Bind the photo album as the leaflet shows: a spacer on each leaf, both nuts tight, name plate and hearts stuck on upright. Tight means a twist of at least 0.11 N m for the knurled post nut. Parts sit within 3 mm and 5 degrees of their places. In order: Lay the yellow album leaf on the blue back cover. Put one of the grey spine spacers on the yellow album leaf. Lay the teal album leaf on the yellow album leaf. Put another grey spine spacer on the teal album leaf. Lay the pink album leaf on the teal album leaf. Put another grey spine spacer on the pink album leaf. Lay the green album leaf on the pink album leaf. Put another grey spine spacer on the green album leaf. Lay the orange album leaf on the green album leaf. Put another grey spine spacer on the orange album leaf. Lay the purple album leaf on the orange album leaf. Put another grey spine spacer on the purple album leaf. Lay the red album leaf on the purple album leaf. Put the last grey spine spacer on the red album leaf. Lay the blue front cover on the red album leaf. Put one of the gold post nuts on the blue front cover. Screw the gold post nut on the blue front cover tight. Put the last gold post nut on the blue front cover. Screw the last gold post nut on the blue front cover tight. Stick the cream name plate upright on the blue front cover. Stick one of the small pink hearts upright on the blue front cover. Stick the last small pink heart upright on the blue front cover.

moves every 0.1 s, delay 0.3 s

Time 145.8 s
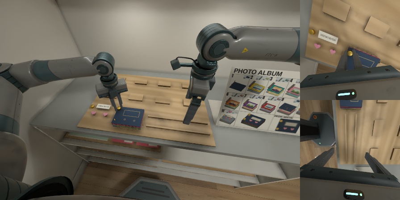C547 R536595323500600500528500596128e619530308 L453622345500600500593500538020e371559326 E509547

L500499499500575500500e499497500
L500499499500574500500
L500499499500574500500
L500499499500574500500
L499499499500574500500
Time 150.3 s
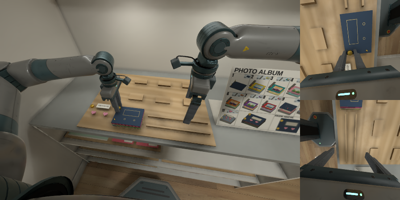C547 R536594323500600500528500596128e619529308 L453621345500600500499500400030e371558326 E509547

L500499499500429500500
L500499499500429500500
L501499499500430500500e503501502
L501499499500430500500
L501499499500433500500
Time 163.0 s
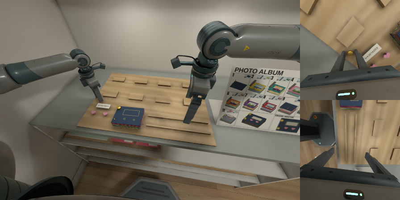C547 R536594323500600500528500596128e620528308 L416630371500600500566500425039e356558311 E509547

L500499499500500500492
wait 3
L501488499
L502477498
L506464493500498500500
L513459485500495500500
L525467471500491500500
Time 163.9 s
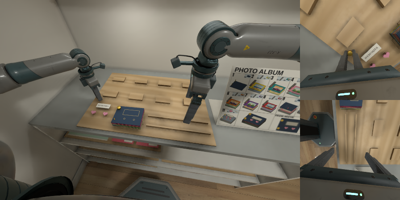C547 R536593323500600500528500596128e620528308 L416629371500600500566500425020e356558311 E509547

L535480459500488500500
L543490450500486500500
L546495446499485500500e508497511
L547496444499485500500e513496514
L547497444499484500500e516495518
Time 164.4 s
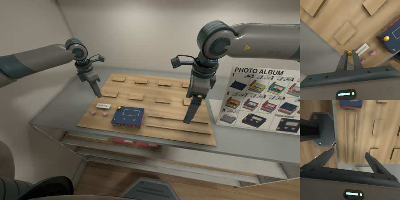C547 R536593323500600500528500596128e620528308 L422617364500600501572500431020e356554311 E509547

L545498447499484499500
L541498451499484499500
L533498460499484499500
L525498470499485500500
L515499482499489500500
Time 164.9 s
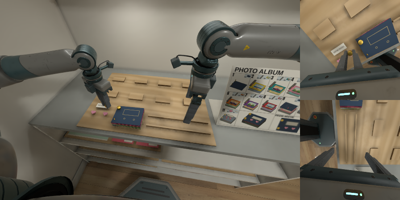C547 R536593323500600500528500596128e619528308 L439615345500600501584501446020e360552316 E509547

hold
L503499496
hold
hold
hold
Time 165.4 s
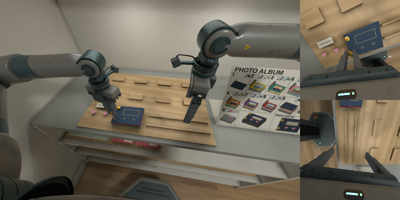C547 R536593323500600500528500596128e619528308 L450614332500600500593500463020e366551322 E509547

L502502493
L504505488
L504507488
L503507491
L502506495
L501506497
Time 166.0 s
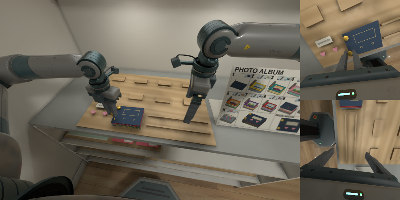C547 R536593323500600500528500596128e619528308 L450615330500600500593500464020e366552322 E509547

L501506498
L501506499
L501505499
L501505499500504500500
L500503499500523500500
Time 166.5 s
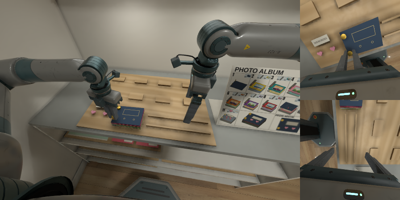C547 R536593323500600500528500596128e619528308 L451618328500600500593500464020e367553323 E509547

L500501499500544500500
L501500499501561500500e499501500
L501500499500569500500
L501500499500572500500
L501500498500573500500
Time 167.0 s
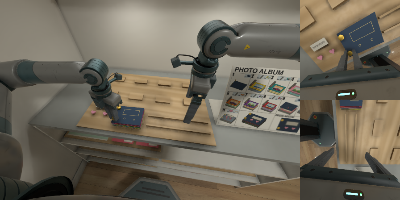C547 R536593323500600500528500596128e619528308 L451620328500600500584500446020e367555323 E509547

L500500498500573500500e499498500
L500500498500574500500
L500500498500574500500
L500500498500574500500
L500500498500573500500
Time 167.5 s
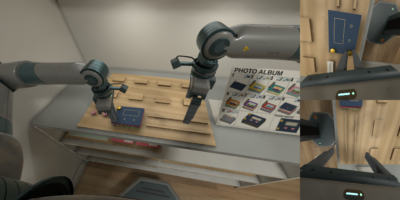C547 R536594323500600500528500596128e619528308 L451621328500600500503500400020e367555323 E509547

L500500498500573500500
L499500498500574500500e499501499
L499500499500574500500
L499500499500574500500
L499500499500573500500
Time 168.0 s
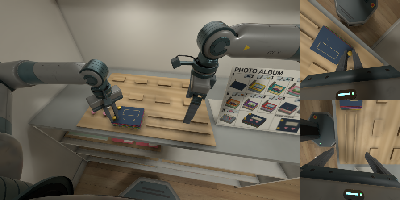C547 R536593323500600500528500596128e619528308 L451620328500600500416500445020e367555323 E509547

L499499499500573500500e501498500
L499499499500574500500
L499499499500574500500
L500499499500570500500
L500499499500551500500
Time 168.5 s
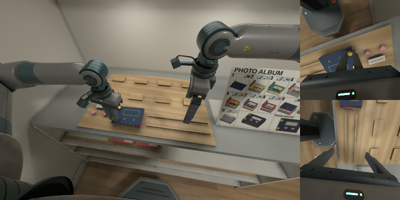C547 R536594323500600500528500596128e619528308 L451621328500600500410500543020e366555322 E509547

hold
L500499499500512500500
hold
hold
hold
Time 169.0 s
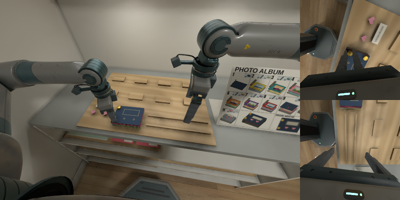C547 R536593323500600500528500596128e619528308 L451620328500600500470500595020e366555322 E509547

L500499499500500500514
L500499499500500500510
hold
hold
L501499499500496500500
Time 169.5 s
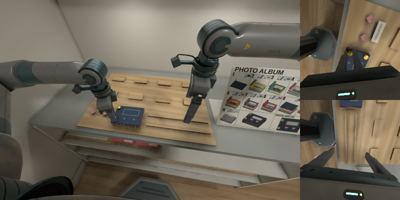C547 R536593323500600500528500596128e619528308 L451620328500600500474500596020e366555322 E509547

L501499499500477500500
L501499499500455500500e501498501
L500500499500438500500
L500499499500430500500
L500499499500428500500
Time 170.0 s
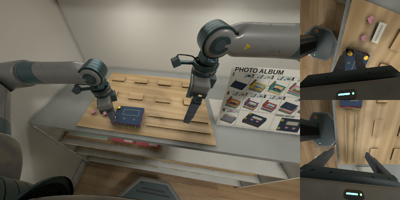C547 R536593323500600500528500596128e619528308 L451620328500600500467500594030e366555322 E509547

L501499499500427500500
L501499499500426500500e501498501
L501499499500426501500
L500499499500426501500
L500499499500426500500
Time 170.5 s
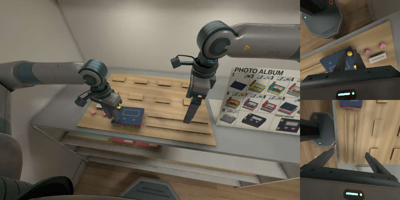C547 R536593323500600500528500596128e619528308 L451620328500600500405500531030e366555322 E509547

L501499499500426500500
L501499499500426500500e501499501
L501499499500426500500
L501499499500426500500
L500499499500426500500
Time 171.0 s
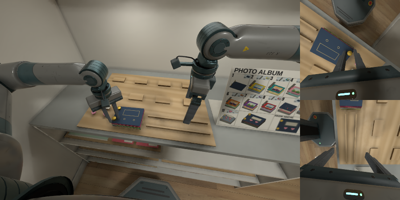C547 R536594323500600500528500596128e619529308 L451621328500600500424500435030e366556322 E509547

L500499499500425500500
L500500499500425500500e502498501
L501499499500426500500
L501499499500426500500
L501499499500426500500
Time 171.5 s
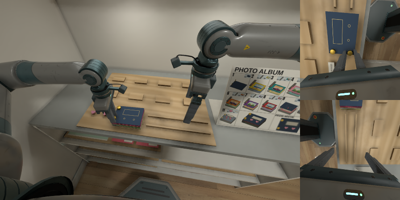C547 R536593323500600500528500596128e619528308 L451620328500600500517500401030e366555322 E509547

L500499499500426500500
L500499499500426500500
L500499499500426500500e501499501
L501499499500426500500
L501499499500426500500
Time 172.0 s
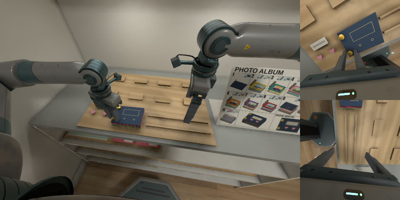C547 R536593323500600500528500596128e619528308 L451620328500600500593500463030e367554322 E509547

L501499499500426499500
L501499499500426499500
L500499499500429500500e500500500
L500499499500448500500
hold
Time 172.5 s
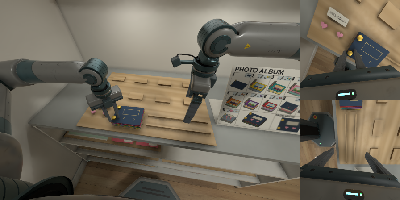C547 R536593323500600500528500596128e619528308 L451620328500600500580500561030e367554323 E509547

hold
L501499499500496500484
hold
hold
hold
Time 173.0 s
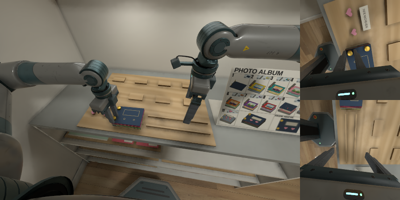C547 R536594323500600500528500596128e619528308 L451621328500600500526500596030e367555322 E509547

L500499499500504500500
L500499499500523500492
L500499499500545500500
L500499499500562500500e499500500
L501499499500570500500
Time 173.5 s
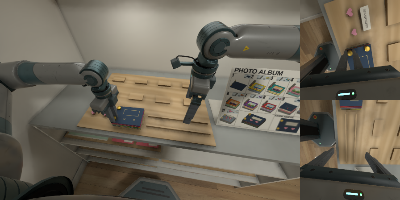C547 R536594323500600500528500596128e619528308 L451621328500600500528500596020e367555322 E509547

L501499499500573500500
L501499499500574500500
L501499499500574500500e501499501
L500499499500574500500
L500499499500574500500
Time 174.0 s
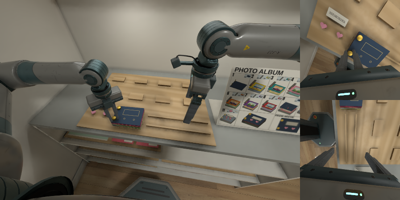C547 R536593323500600500528500596128e619528308 L451620328500600500586500551020e367555322 E509547

L500499499500574500500
L500499499500574500500e499498500
L500499499500574500500
L500499499500574500500
L500499499500574500500
